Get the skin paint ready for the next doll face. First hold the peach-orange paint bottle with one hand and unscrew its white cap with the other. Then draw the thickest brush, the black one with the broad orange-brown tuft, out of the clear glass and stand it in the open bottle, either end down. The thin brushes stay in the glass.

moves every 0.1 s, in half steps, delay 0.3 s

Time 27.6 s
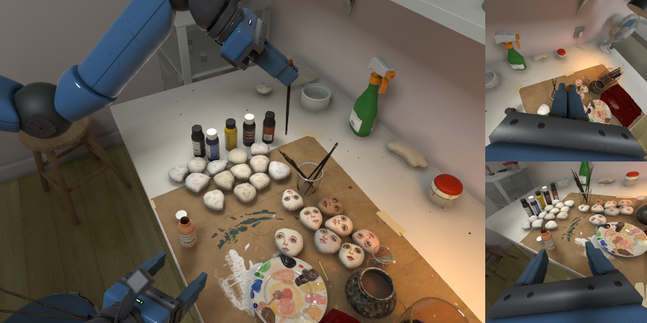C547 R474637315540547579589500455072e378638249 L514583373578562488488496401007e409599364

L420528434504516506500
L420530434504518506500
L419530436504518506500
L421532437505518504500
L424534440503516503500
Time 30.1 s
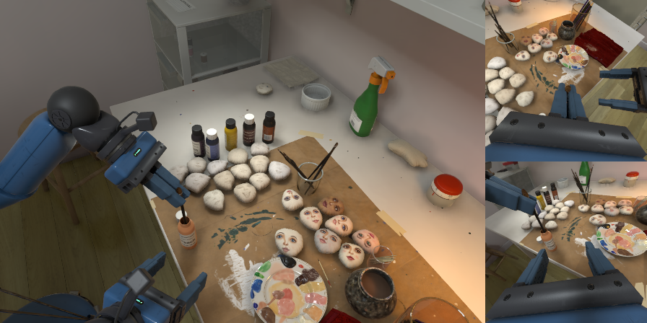C547 R474637315540547579589500455072e378638249 L472627341570566472463500407008e366634349

hold
hold
hold
hold
hold
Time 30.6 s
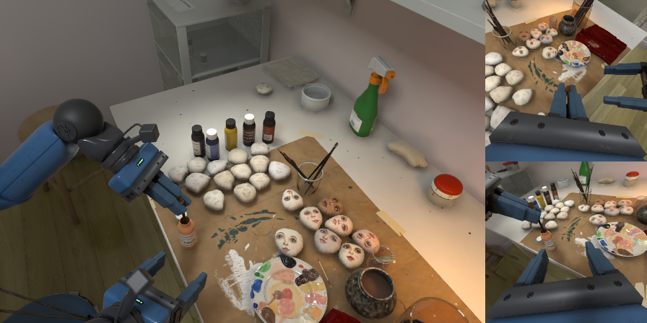C547 R474637315540547579589500455072e378638249 L472630341570566472463500407030e364634349

hold
L489490504500500500540
L479478508500500500540
L463464514500500500540
L450450519500500500540
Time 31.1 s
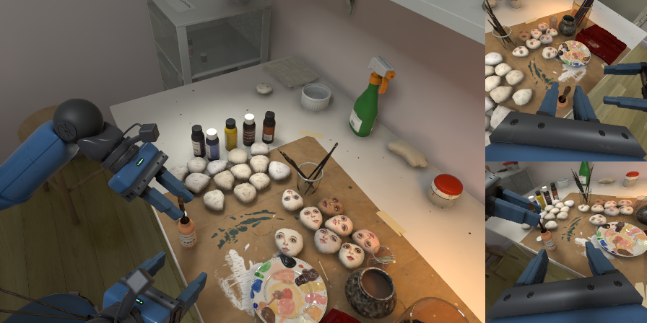C547 R474637315540547579589500455072e378638249 L471629341570566472464500407031e364635349

L441444524500500500531
L439446523
L453460516
L471476511
L487488505
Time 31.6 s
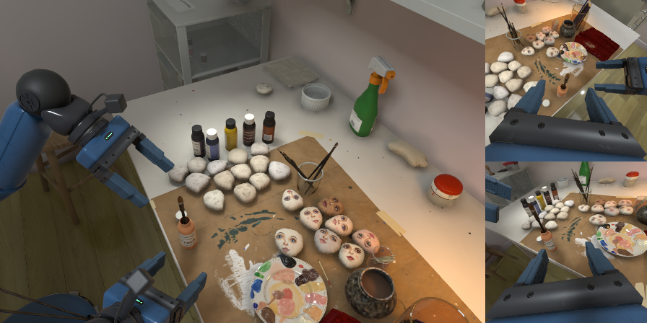C547 R474637315540547579589500455072e378638249 L458616347570566473464500407080e362635351

hold
hold
hold
hold
hold
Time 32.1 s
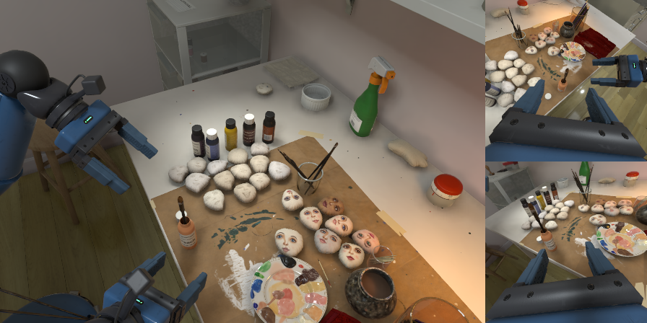C547 R474637315540547579589500455072e378638249 L454613348570566472464500407080e362635352

hold
hold
hold
hold
hold
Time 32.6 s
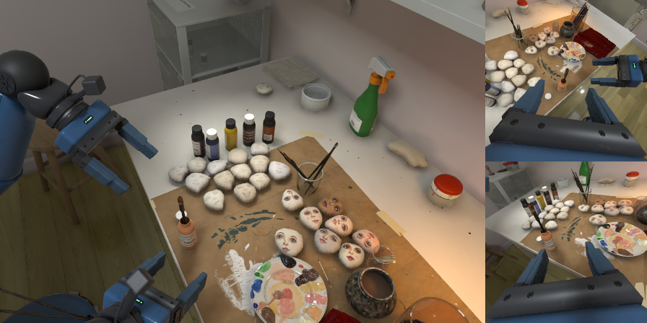C547 R474637315540547579589500455072e378638249 L454613348570566472464500407080e362635352

hold
hold
hold
hold
hold
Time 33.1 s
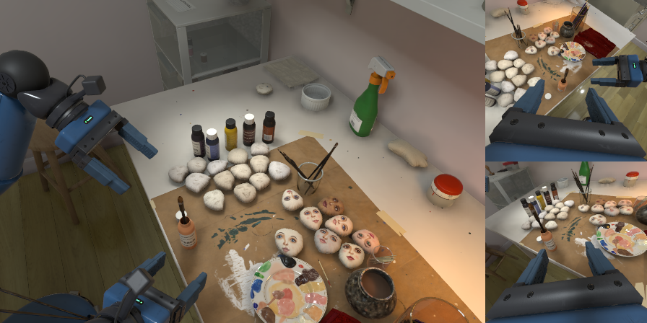C547 R474637315540547579589500455072e378638249 L454613348570566472464500407080e362635352

hold
hold
hold
hold
hold
